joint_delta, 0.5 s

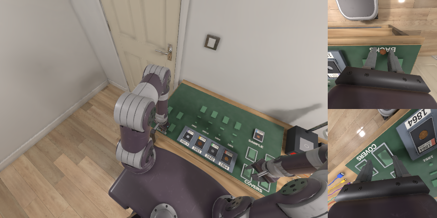R joints 27 28 42 102 2 8 -1, 336 -327 880, 0 0 -100, 46 89 0, 57. L joints 12 24 61 96 -3 -1 -22, 313 243 836, 0 0 -100, 22 98 0, 33. Torso joints 783. Base. Head 31 56. Camera 3 37 1646, 47 29 -83, 52 -85 0

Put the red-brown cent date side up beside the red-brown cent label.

R499500500500499501502500 L500531512459506499494500 B500500500
